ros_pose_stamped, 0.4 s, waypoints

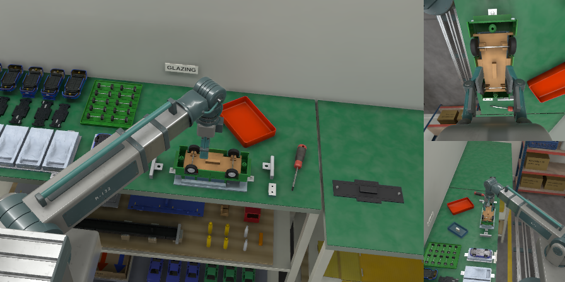R 494 -369 128, 0 1 -100, 100 1 0, 43. Base. Camera -562 -425 1337, 67 2 -74, 9 -99 5
pose: {position: {x: 0.4939, y: -0.3692, z: 0.1278}, orientation: {x: -0.705, y: -0.709, z: -0.003, w: 0.003}}
gripper: {position: 0.0425}
base: {forward: 0.0000, left: 0.0000, turn_left: 0.000}

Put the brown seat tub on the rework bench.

pose: {position: {x: 0.4939, y: -0.3966, z: 0.1220}, orientation: {x: -0.705, y: -0.709, z: -0.001, w: 0.002}}
